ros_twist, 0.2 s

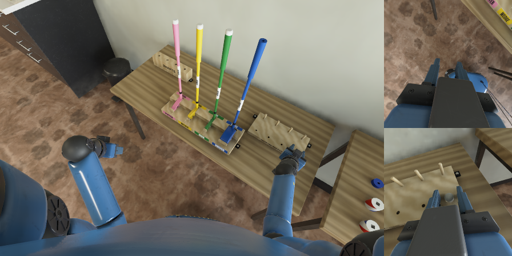R 535 -451 38, 70 -54 -47, -61 -79 0, 42. L 378 350 188, 41 0 -91, 0 -100 0, 40. Base. Camera 97 8 872, 52 6 -85, 11 -99 0

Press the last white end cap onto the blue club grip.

right_twist: {linear: {x: 0.000, y: 0.000, z: 0.000}, angular: {x: 0.00, y: 0.00, z: 0.00}}
right_gripper: {position: 0.042}
left_twist: {linear: {x: 0.000, y: 0.000, z: 0.000}, angular: {x: 0.00, y: 0.00, z: 0.00}}
left_gripper: {position: 0.040}
cmd_vel: {linear: {x: 0.000, y: 0.000}, angular: {z: 0.00}}
